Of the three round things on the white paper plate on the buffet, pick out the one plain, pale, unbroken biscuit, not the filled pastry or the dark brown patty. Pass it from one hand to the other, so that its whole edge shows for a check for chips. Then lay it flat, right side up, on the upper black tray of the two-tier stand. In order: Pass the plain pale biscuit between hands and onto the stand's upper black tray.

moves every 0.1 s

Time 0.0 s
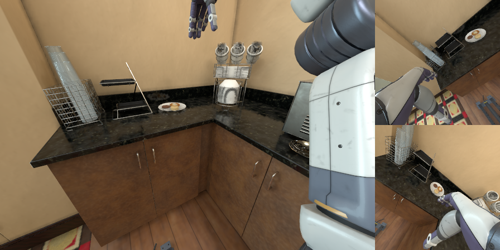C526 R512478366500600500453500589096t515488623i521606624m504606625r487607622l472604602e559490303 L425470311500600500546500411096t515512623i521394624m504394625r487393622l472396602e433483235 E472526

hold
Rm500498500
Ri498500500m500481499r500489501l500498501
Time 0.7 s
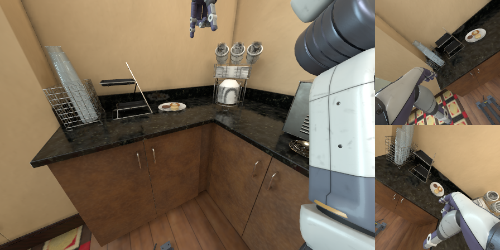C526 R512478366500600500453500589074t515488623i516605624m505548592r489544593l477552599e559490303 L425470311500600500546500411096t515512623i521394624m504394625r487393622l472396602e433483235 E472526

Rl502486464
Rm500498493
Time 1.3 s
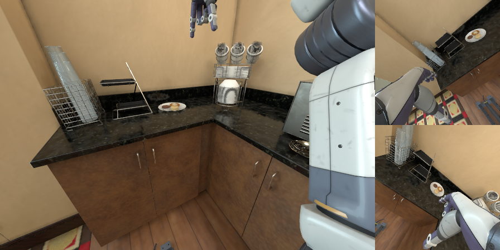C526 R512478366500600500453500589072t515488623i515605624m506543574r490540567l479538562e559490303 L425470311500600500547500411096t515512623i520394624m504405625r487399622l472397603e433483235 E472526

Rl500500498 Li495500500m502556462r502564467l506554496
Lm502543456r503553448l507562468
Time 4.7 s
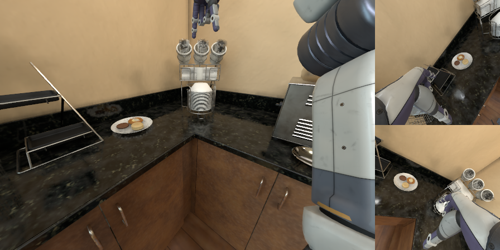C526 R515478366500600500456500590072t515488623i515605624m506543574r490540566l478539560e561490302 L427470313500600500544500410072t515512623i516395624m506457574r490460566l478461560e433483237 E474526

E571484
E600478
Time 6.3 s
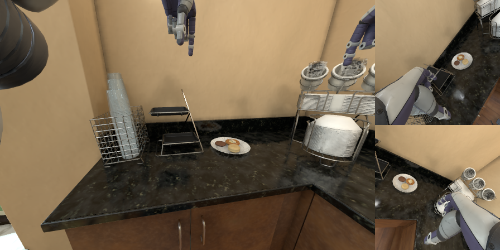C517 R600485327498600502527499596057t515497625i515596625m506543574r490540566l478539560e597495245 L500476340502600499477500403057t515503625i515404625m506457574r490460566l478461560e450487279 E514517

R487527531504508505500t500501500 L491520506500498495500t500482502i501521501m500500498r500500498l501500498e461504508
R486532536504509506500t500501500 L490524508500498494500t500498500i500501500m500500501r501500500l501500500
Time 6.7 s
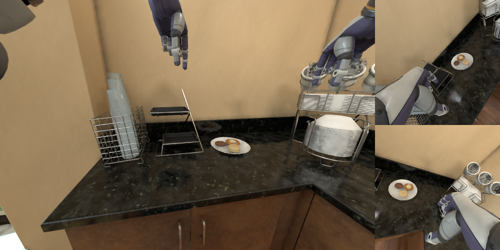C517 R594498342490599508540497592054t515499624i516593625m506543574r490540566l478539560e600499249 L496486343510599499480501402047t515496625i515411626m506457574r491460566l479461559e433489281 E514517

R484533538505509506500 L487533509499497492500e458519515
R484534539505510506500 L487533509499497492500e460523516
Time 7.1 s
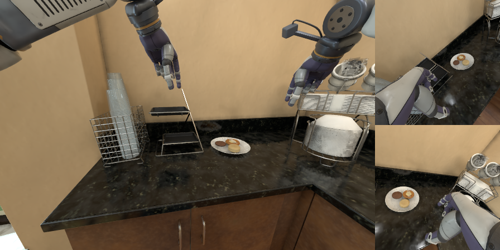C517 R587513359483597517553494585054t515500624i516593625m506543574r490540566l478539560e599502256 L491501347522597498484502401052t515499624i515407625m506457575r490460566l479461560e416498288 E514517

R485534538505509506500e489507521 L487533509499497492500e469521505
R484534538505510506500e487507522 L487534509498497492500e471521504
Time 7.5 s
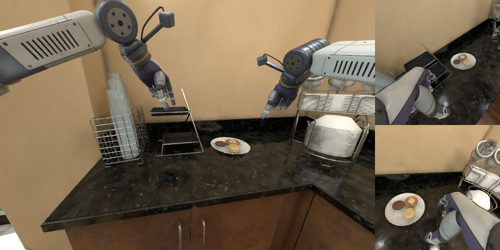C517 R580527376478594526565495576054t515500624i516593625m506543574r490540566l478539560e594506267 L486515351534594497489501401052t515499624i515407625m506457575r490460566l479461560e403508289 E514517

R485535537505509506500e488518528 L491535510499497493500
R485536536505510506500 L493534509499497493500
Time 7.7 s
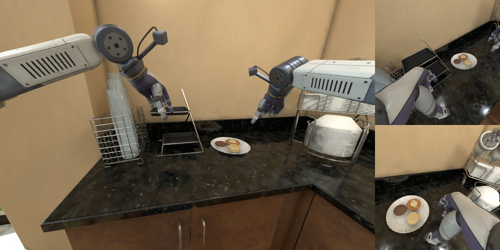C517 R577533382476593529569495573054t515500624i516593625m506543574r490540566l478539560e592510273 L485521353538592497490501401052t515499624i515407625m506457575r490460566l479461560e397513290 E514517

R485538534505510506500 L495534508499497492500
R486540532505509505500e488525526 L498534508499497492500
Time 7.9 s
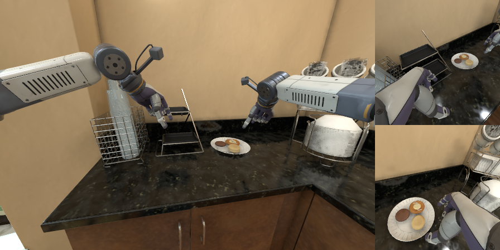C517 R573543392474590535575496566054t515500624i516593625m506543574r490540566l478539560e588515279 L483530355545589498493501400052t515499624i515407625m506457575r490460566l479461560e393518290 E514517

R488542529505509505500e493530525 L503531507499497493500
R490544525505509506500e496532523 L508527506499498494500
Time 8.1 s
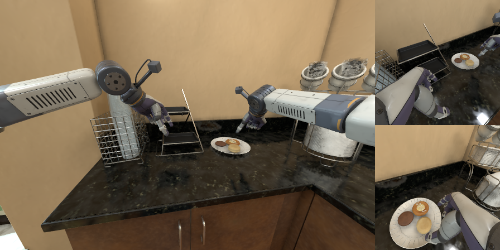C517 R570552399473587540580497560054t515500624i516593625m506543574r490540566l478539560e586521284 L484537357550587498495501400052t515499624i515407625m506457575r490460566l479461560e391521291 E514517

R494541517504509505500e499527516 L512519503499498495500
R496535509503507504500 L513511501500498496500
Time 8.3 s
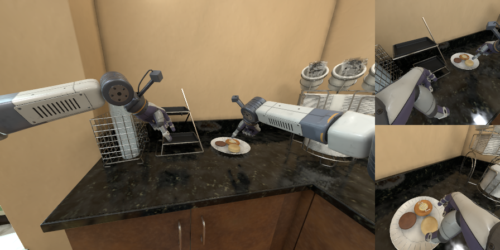C517 R569561403472585545584499555054t515500624i516593625m506543574r490540566l478539560e586527288 L486541358553585498497500400052t515499624i515407625m506457575r490460566l479461560e390523292 E514517

R497525503503505503500 L510506499500499497500
R500516500502503502500 L506503499
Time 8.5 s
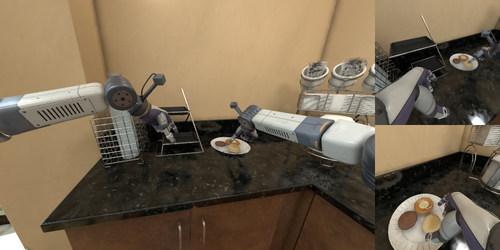C517 R568567404472583548586500551054t515500624i516593625m506543574r490540566l478539560e586530289 L489543358555583499498500400052t515499624i515407625m506457575r490460566l479461560e391523293 E514517

R500508500 L503501500500500499500
hold
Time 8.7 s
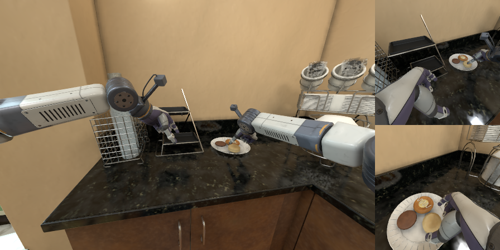C517 R568569404472583548586500550054t515500624i516593625m506543574r490540566l478539560e587530289 L490543358556583499498500400052t515499624i515407625m506457575r490460566l479461560e391523293 E514517

hold
hold
R500503500t500503501i500495501r500500499
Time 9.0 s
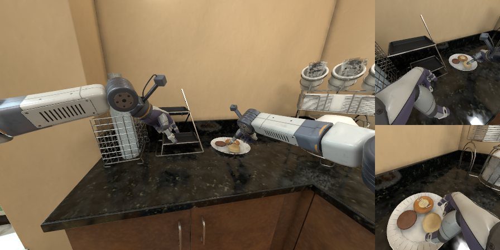C517 R568569404472583548586500550054t515500624i516593625m506543574r490540566l478539560e587530289 L490543358556583499498500400052t515499624i515407625m506457575r490460566l479461560e391523293 E514517

R500507500t500508501i500491501m500500498r500500497l501500498
R500514500t500503500i500496500m501500500r500500499l501500500
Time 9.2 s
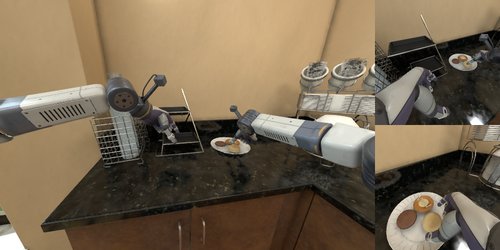C517 R568571404472583548586500551049t515503625i516589626m506543574r490540566l479539560e587531289 L490543358556583499498500400052t515499624i515407625m506457575r490460566l479461560e391523293 E514517

R500518501t500505500i500495500m500500498r500500499l500500498e506513503
R501517501t500498499i500504499m500500501r500500502l500500501e505512503
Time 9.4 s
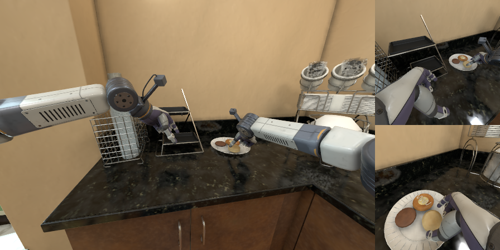C517 R568575405472583548586500551045t515505625i516587625m506543573r490540565l479539559e588533290 L490543358556583499498500400052t515499624i515407625m506457575r490460566l479461560e391523293 E514517

R501514500r500500501
R500510500
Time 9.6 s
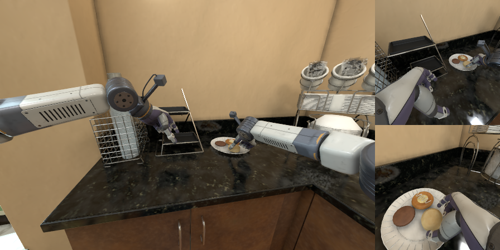C517 R568578405472583548586500550047t515504624i516589625m506543573r490540566l479539559e589535290 L490543358556583499498500400052t515499624i515407625m506457575r490460566l479461560e391523293 E514517

R500508500m500500501
R500505500
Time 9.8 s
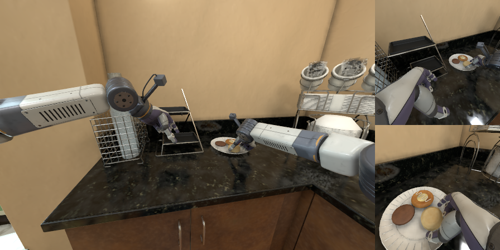C517 R568580405472583548586500551049t515503624i516590625m506543574r490540566l479539560e589536291 L490543358556583499498500400052t515499624i515407625m506457575r490460566l479461560e391523293 E514517

hold
hold
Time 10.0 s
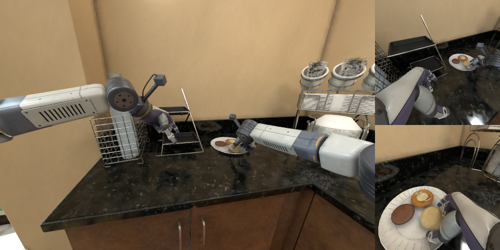C517 R568580405472583548586500550049t515503624i516590625m506543574r490540566l479539560e589536291 L490543358556583499498500400052t515499624i515407625m506457575r490460566l479461560e391523293 E514517

Rt500507500i500492500
Rt500513500i500485500
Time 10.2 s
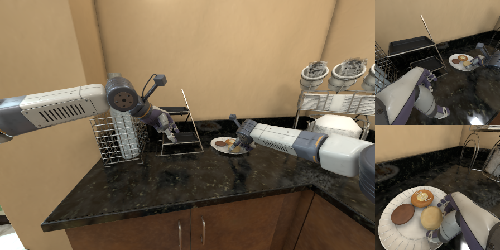C517 R568580405472583548586500550044t515506624i516587625m506543574r490540566l479539560e589536291 L490543358556583499498500400052t515499624i515407625m506457575r490460566l479461560e391523293 E514517

Rt500513500i500485500
Rt500511500i500493500
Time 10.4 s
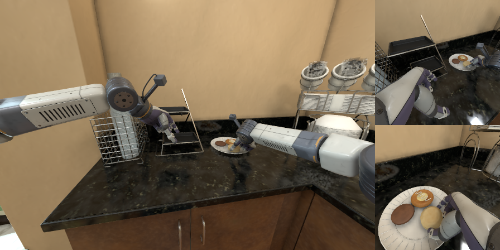C517 R568580405472583548586500550035t515512624i515580625m506543574r490540566l479539560e589536291 L490543358556583499498500400052t515499624i515407625m506457575r490460566l479461560e391523293 E514517

Rt500501500i500498500
Rt500504500i500494500m500500497r500501498l500500498
Rr500500497l501500497
Rt500506500i500493500m500500497
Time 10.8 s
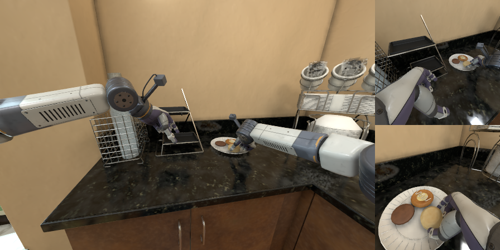C517 R568580405472583548586500550034t515512624i515580625m506543573r490540565l478539559e589536291 L490543358556583499498500400052t515499624i515407625m506457575r490460566l479461560e391523293 E514517

Rt501507499m500500497r500500497l501501497
Ri501493499m500500497r500500497
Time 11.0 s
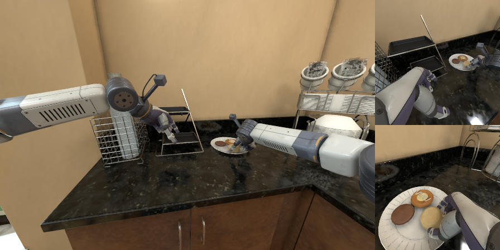C517 R568580405472583548586500550034t515513624i515579625m506544570r490540562l479540556e589536291 L490543358556583499498500400052t515499624i515407625m506457575r490460566l479461560e391523293 E514517

R500499500t500507499m500500497l500500498
R500496500500499500500m500500497r500501497l500500498
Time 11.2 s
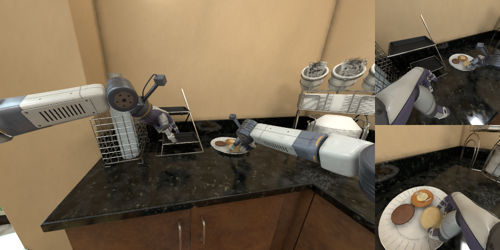C517 R568580405472583548586500551034t515512624i515579625m506544568r490540561l479540555e589536290 L490543358556583499498500400052t515499624i515407625m506457575r490460566l479461560e391523293 E514517

R500491500500497500500
R499482499500494500500
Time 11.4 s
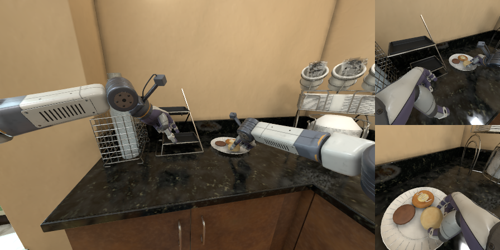C517 R568577404470583547585500553034t515512624i515579625m506544567r490541559l479540554e590535290 L490543358556583499498500400052t515499624i515407625m506457575r490460566l479461560e391523293 E514517

R495474496500491500500m500501498r500501499l500501499
R486468489500488500500
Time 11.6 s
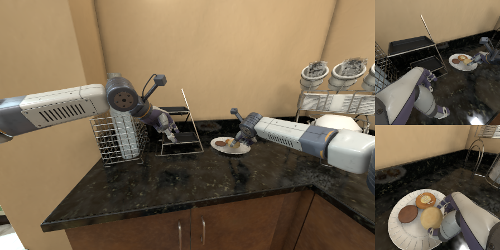C517 R567573404468583546582500558034t515512624i515579625m506544566r490541559l478540554e591534289 L490543358556583499498500400052t515499624i515407625m506457575r490460566l479461560e391523293 E514517

R477466481500485500500e512483486
R469470475500483500500e513482484
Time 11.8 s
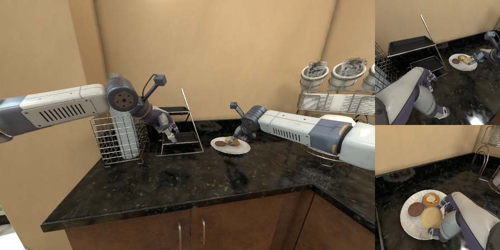C517 R560564398462583541573500568034t515512624i515579625m506545565r490542558l478541553e593530286 L490543358556583499498500400052t515499624i515407625m506457575r490460566l479461560e391523293 E514517

R464475471500482500500e513485485
R460480469500481501500e512489486
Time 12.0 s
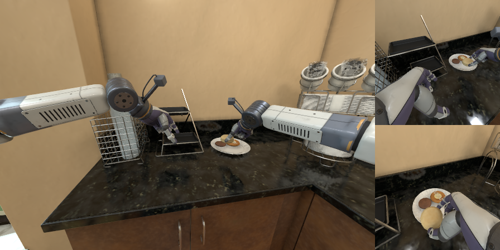C517 R554560393458583537565500576034t515512624i515579625m506545565r490542558l478541553e596527283 L490543358556583499498500400052t515499624i515407625m506457575r490460566l479461560e391523293 E514517

R460483468500481501500
R459484468500481500500
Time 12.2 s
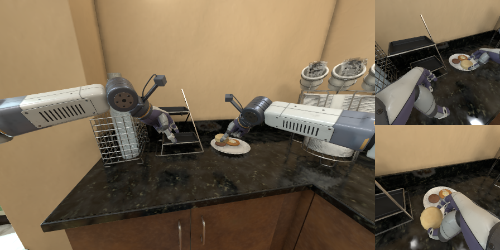C517 R542556384452583529551500586034t515512624i515579625m506545565r490542558l478541553e599525280 L490543358556583499498500400052t515499624i515407625m506457575r490460566l479461560e391523293 E514517

R459484468500482500500
R459485468499482500500
